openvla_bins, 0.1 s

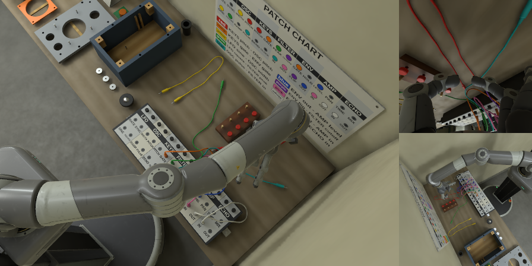R 175 53 1169, -26 33 91, -16 91 -38, 23, tips 0 -24 157, 30 124 157, 0 22 160, -30 124 157. Base. Camera 1184, -2 -32 -95

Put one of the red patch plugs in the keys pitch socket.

128 129 131 128 128 127 38 128 128 128 128 128 128 128 128 128 128 128 128 128 128 128
